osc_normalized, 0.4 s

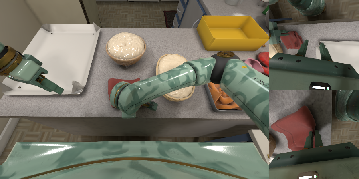R 312 25 23, 29 2 -96, -96 -4 -29, 8. L 308 269 171, 0 -26 -97, 32 92 -25, 40. Base. Head 0 60. Camera 118 0 499, 50 0 -87, 0 -100 0

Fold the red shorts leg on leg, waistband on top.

[0.112, 0.002, 0.312, 0.000, 0.000, 0.000, 0.86, 0.000, 0.000, 0.000, 0.000, 0.000, 0.000, 0.28, 0.000, 0.000, 0.000, 0.000, 0.000]
